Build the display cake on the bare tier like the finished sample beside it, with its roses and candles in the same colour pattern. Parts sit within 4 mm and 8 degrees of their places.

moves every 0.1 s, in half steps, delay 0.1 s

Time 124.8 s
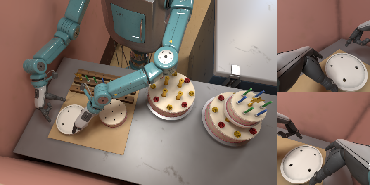C563 R397689323539591483460500408072t515488623i516605624m506544574e405656423 L429689309461591517541500591071t515512623i515396624m506456575e524632351

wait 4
R500508500500502500500 L500508498
R498518500 L500518498
R498536500 L500534498
R498546500 L500546498
R498550500500502500500 L500552498
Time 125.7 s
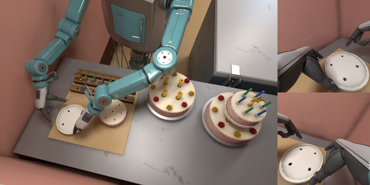C563 R397695324539591483459500409072t515488623i516605624m506544574e406657424 L429694308461591517541500591071t515512623i515396624m506456575e522635353

R498546500 L500546500
R500536500 L502534500
R502524500 L500522500
R504510499 L496512501
R504502497 L494504503
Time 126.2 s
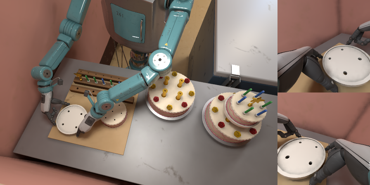C563 R397704323539591482458500409072t515488623i516605624m506544574e408658423 L429704308461591517541500591071t515512623i515396624m506456575e519640355

R506500497 L494500503
R506500497 L494500503
hold
L498500500
hold
